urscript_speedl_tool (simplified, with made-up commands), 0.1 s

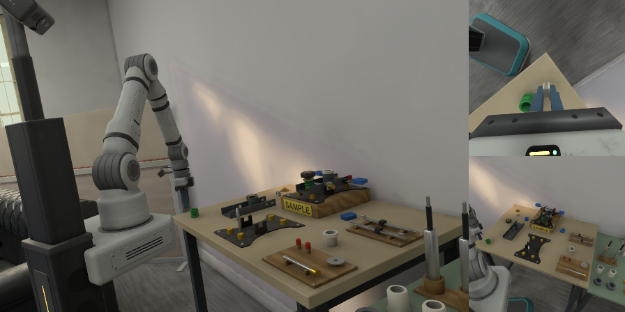R -254 374 1483, 0 100 0, 7 0 100, 12. Base. Camera 417, -2 13 99, 99 14 0

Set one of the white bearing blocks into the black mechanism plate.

speedl(in_tool([-0.088, -0.092, -0.117, 0.03, -0.01, -0.20]), a=5)
rq_move(255)
set_base([0.000, 0.000, 0.00])
